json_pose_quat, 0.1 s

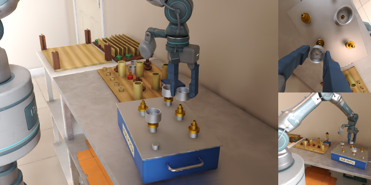R 653 -201 171, 1 0 -100, -82 58 0, 45. Base. Camera 456 -1042 572, 9 90 -43, 99 -10 -1
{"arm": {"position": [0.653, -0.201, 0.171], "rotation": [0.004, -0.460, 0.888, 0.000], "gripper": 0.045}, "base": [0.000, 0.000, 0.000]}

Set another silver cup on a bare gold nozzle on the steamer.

{"arm": {"position": [0.652, -0.203, 0.171], "gripper": 0.035}}
